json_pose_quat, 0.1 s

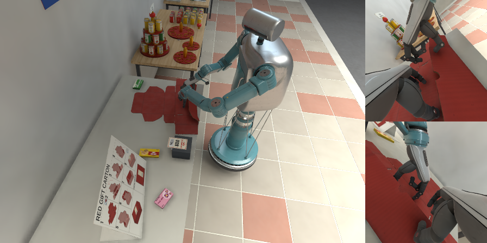R 478 -77 823, 17 3 -99, 97 19 17, 26, tips 16 18 106, 16 76 108, 6 43 74. L 514 17 797, 1 1 -100, -34 94 0, 46, tips 13 -7 125, 15 -92 126, 7 -43 73. Base. Camera 555 1197 1912, -3 -66 -75, -100 0 4
{"right": {"position": [0.478, -0.077, 0.823], "rotation": [0.054, 0.632, 0.770, 0.064], "gripper": 0.026, "thumb": [0.016, 0.018, 0.106], "index": [0.016, 0.076, 0.108], "middle": [0.006, 0.043, 0.074]}, "left": {"position": [0.514, 0.017, 0.797], "rotation": [0.003, -0.173, 0.985, 0.002], "gripper": 0.046, "thumb": [0.013, -0.007, 0.125], "index": [0.015, -0.092, 0.126], "middle": [0.007, -0.043, 0.073]}, "base": [0.000, 0.000, 0.000]}

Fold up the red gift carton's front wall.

{"right": {"position": [0.476, -0.077, 0.835], "rotation": [0.049, 0.563, 0.822, 0.069], "thumb": [0.015, 0.018, 0.106], "index": [0.016, 0.077, 0.108], "middle": [0.006, 0.044, 0.074]}, "left": {"position": [0.510, 0.023, 0.779], "rotation": [-0.001, -0.174, 0.985, 0.001], "gripper": 0.052, "thumb": [0.015, -0.002, 0.125], "index": [0.015, -0.093, 0.126]}}
